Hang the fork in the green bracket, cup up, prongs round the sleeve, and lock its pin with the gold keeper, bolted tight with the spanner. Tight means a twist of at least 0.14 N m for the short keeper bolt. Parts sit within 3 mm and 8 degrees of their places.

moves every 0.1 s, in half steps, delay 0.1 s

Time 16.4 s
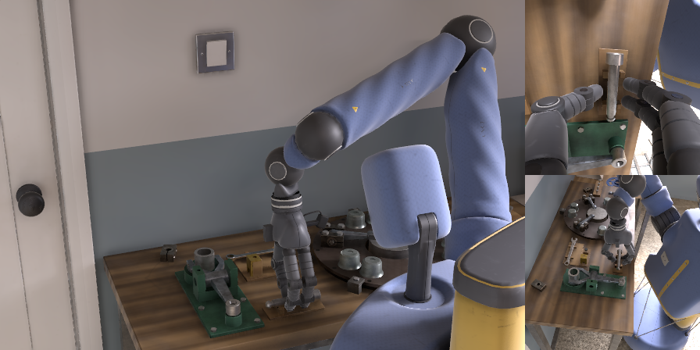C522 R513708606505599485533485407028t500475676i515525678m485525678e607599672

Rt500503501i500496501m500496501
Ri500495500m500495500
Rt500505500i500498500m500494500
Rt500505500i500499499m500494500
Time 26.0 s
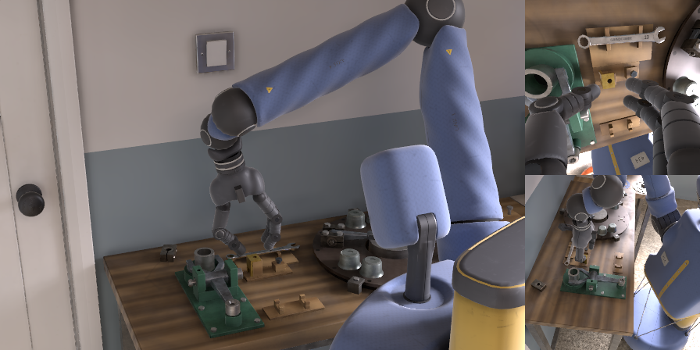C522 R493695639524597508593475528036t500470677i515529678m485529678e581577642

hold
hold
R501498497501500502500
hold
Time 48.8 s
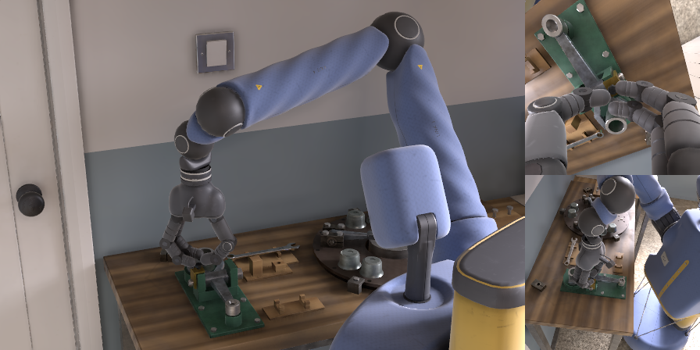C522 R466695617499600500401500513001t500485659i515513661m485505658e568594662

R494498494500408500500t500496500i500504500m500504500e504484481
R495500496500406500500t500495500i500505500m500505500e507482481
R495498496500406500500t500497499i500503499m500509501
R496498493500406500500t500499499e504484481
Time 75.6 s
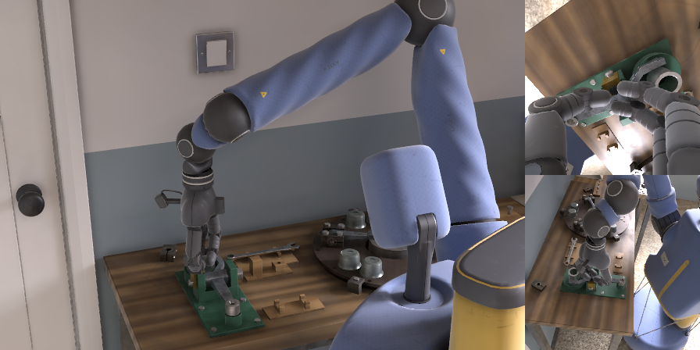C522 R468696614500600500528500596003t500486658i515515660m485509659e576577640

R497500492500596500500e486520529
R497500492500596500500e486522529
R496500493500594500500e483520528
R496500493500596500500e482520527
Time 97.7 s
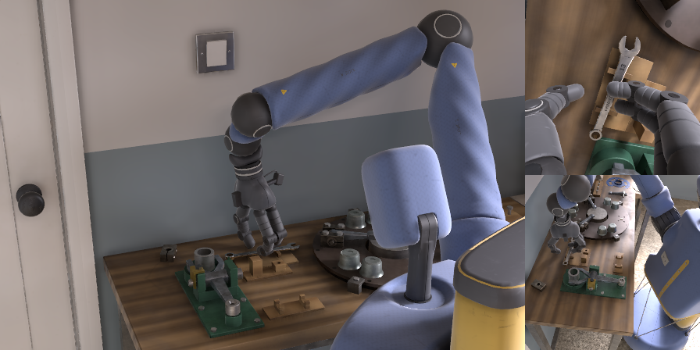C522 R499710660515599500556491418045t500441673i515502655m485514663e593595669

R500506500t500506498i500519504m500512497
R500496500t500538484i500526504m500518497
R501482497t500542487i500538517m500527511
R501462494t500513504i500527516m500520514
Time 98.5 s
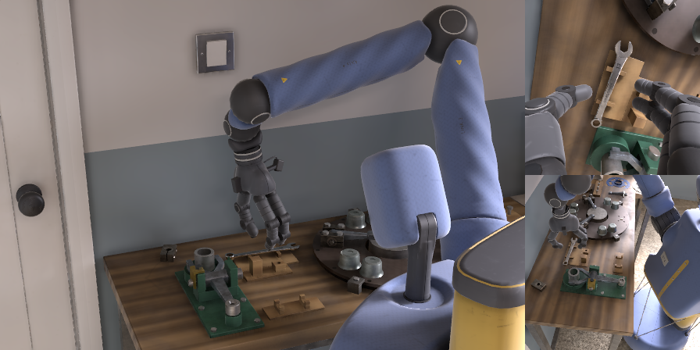C522 R499700660516599498556490418065t500456674i515543675m485543675e595591664

R511434466t500498499e515474466
R510450472t500501498e512478471
R506464479
R502482489
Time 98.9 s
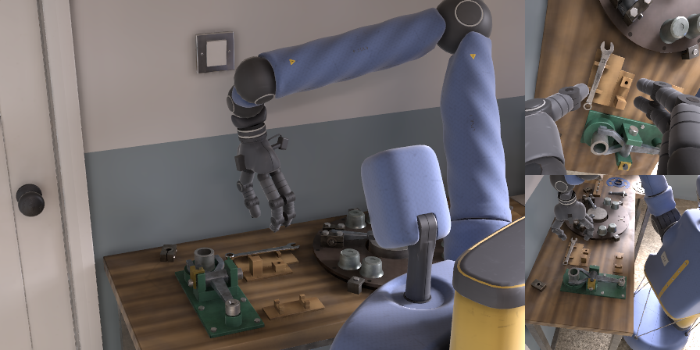C522 R502685653516599499556490418071t500452675i515545677m485545677e599584655

R501494494
R501498497
hold
hold
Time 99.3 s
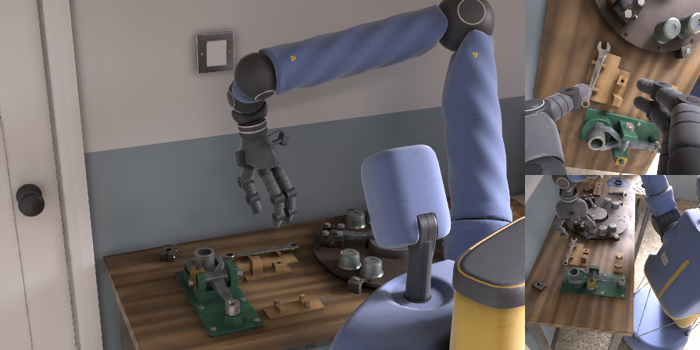C522 R502684652516599498556490418070t500453675i515545677m485545677e599583654

hold
hold
hold
hold
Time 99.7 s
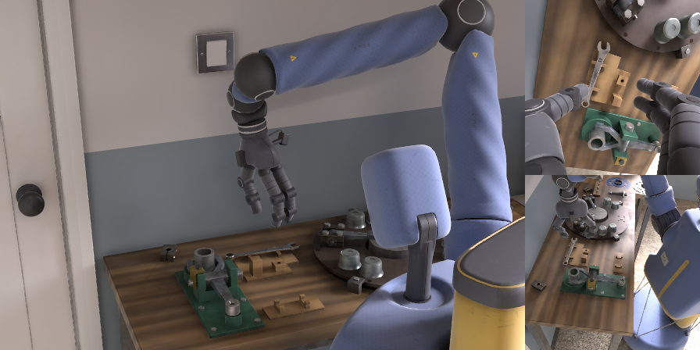C522 R502684652516599498556489418070t500453675i515545677m485545677e599583654

hold
hold
hold
hold
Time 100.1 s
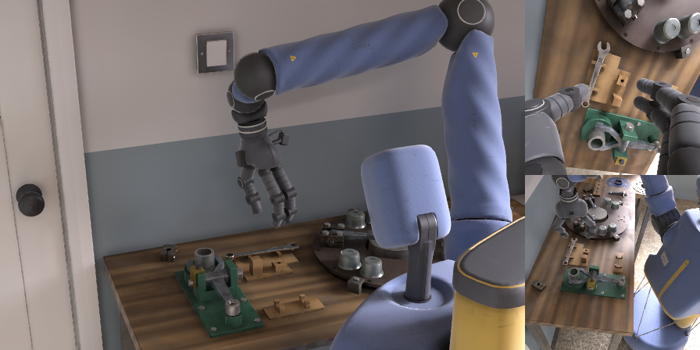C522 R502684652516599498556489418070t500453675i515545677m485545677e599583654

done
